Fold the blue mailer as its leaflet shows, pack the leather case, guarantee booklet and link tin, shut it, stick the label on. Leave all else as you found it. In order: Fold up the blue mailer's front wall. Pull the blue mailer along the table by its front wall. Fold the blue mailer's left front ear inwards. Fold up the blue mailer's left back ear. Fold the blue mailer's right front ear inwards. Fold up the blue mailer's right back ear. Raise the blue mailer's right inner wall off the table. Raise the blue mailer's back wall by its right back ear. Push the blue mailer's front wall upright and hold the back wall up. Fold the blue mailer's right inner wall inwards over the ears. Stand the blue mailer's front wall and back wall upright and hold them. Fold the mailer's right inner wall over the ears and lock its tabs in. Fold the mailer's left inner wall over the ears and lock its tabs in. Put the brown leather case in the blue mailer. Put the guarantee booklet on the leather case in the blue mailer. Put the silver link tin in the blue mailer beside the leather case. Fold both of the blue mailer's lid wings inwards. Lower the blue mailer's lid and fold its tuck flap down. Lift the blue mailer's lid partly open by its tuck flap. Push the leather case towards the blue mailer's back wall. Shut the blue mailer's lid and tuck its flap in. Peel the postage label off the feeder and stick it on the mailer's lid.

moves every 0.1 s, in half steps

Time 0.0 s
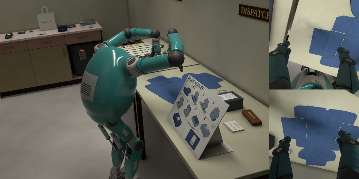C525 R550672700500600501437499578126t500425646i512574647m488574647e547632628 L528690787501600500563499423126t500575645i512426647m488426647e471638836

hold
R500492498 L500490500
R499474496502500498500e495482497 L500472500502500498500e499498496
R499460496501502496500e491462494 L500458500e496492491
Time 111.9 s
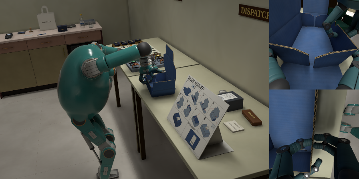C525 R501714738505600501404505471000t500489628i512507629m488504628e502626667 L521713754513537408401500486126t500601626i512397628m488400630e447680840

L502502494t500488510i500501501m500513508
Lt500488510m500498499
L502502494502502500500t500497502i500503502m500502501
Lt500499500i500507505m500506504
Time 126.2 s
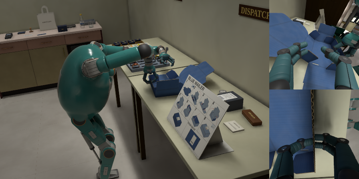C525 R508714737502600501401502485000t500490629i512505630m488505630e502628666 L550690770517522404405479478036t500528645i512475647m488475647e466676825

L545528453
L543528453502502500500
L523528457
L501526460
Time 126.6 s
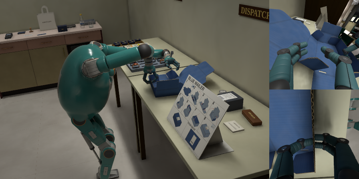C525 R508714737502600501401502485000t500490629i512505630m488505630e502628666 L558696759515522404404479480036t500527645i512474647m488474647e475675812

L481520471500500496500
L468508481500502494500
L462500491502502490500
L460494495504502486500
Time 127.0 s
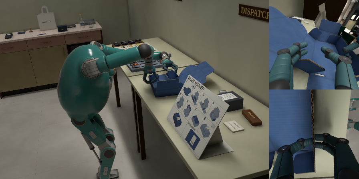C525 R508714737502600501401502485000t500490629i512505630m488505630e502628666 L552699754516522404403484481036t500527645i512474647m488474647e469681818

L458494497504504484500e463510543
L458498497502504484500e465508539
L460502495502504484500
L460506495502504484500
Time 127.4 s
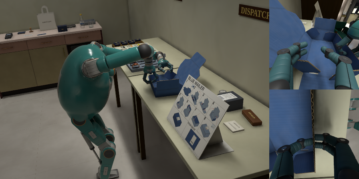C525 R508714737502600501401502485000t500490629i512505630m488505630e502629665 L543698754516523404402497483036t500527645i512474647m488473647e461683826

L460510497502504484500
L460512497502504484500
L462516497502504486500m500502500
L466518497500502486500
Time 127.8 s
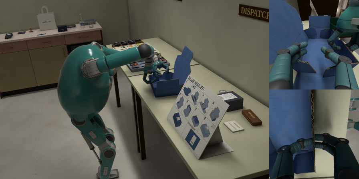C525 R508714737502600501401502485000t500490629i512505630m488505630e502629665 L535700753516523404401509485037t500527645i512474647m488473647e454687831

L478512497500502492500
L492506500
R500504500
Lm500502499
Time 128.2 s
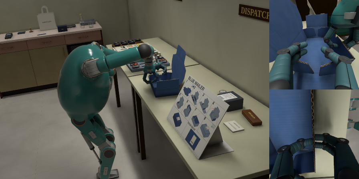C525 R508714737502600501401502485000t500490629i512505630m488505630e502629666 L532701753516523404402513486036t500527645i512474647m488473647e451688832

L500504500
L498510498500500500500
L498516498500500498500m500502500
L498518496
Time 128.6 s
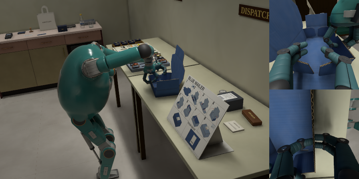C525 R508714737502600501401502485000t500490629i512505630m488505630e502629666 L532702752517523404402515486036t500527645i512474647m488475646e451689832

L498520492
L498520486
Rt500516489i500485490 L500520484
L500520488t500502501m500500501
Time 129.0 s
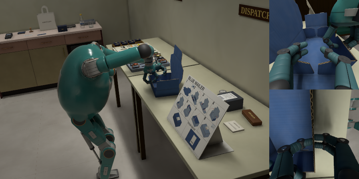C525 R508714737502600501401502485000t500490629i512505630m488505630e502629666 L531703750517523404402515486033t500525645i512474647m488476646e451690831

Lm500499501
Lt500503501
Lm500499500
hold
R500502500 L500518500498500502500t500503500
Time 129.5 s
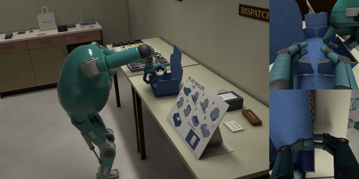C525 R508714737502600501401502485000t500490629i512505630m488505630e502629666 L531703749517523404402514487034t500526646i512474647m488475647e451690831

R500500500t500512492i500488493m500489493 L500518498498500504500m500499500
Rt500504498i500496498m500496498 L500520496498500506500t500503500
Rt500499500i500501500m500501500 L500520496t500503500
Rt500498500i500502500m500502500 L500518498498500504500
